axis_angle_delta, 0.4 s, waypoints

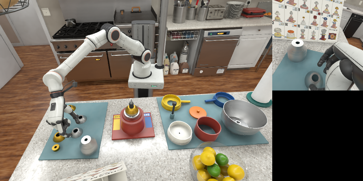R 689 -342 975, 1 34 -94, 100 -9 -2, 41, tips 22 23 170, 22 109 171, 9 62 106, -14 57 94, -31 55 84. Base. Camera 1152 64 1653, -76 -9 -64, -9 100 -3

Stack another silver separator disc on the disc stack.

position: -0.1 0.0 -3.9; gripper: 4.1; thumb: 0.0 0.0 0.0; index: 0.0 0.0 0.1; middle: 0.0 0.0 0.0; ring: 0.0 0.0 -0.1; little: 0.0 0.0 -0.1
base: 0.0 0.0 0.0
